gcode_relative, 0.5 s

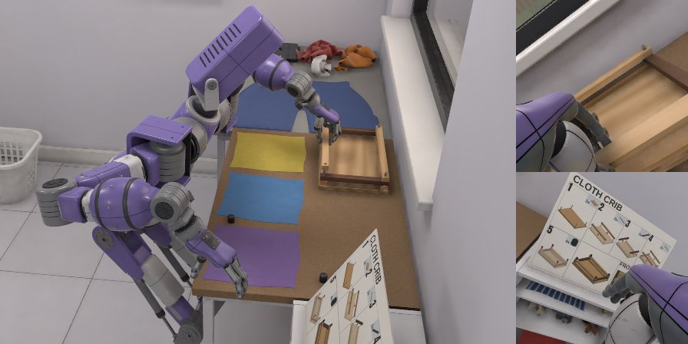R 336 -466 203, 0 0 -100, 100 0 0, 96, tips 15 -12 123, 21 106 124, 4 106 125, -13 107 122. L 356 452 90, 2 -1 -100, -96 -28 -1, 17, tips 13 -29 125, 24 -60 125, 6 -61 125, -10 -43 56. Base. Camera 766 -1519 1209, -26 80 -53, 94 33 3

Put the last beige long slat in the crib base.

T2 G91 G1 X-0.5 Y-0.7 Z-5.4 A0.0 B0.0 C0.0 S2.0
T2 M100 (thumb) 1.2 0.0 0.0
